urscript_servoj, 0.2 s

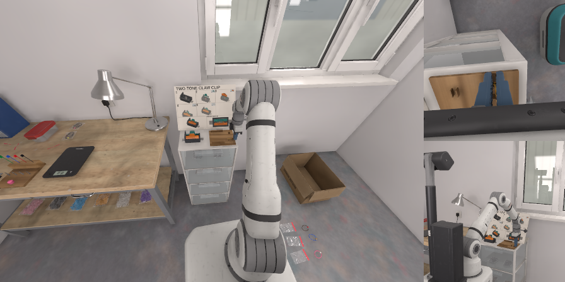R joints 12 44 88 0 49 84, 653 -123 912, -1 0 -100, -100 9 1, 5. Torso joints 516. Camera 4 137 1551, 70 -11 -70, -16 -99 0
servoj([0.2036, 0.7607, 1.5273, -0.0056, 0.8593, 1.4599])
rq_move(242)
set_torso([0.516])

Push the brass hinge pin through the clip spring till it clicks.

servoj([0.1849, 0.7274, 1.5153, -0.0057, 0.9045, 1.4784])
rq_move(249)
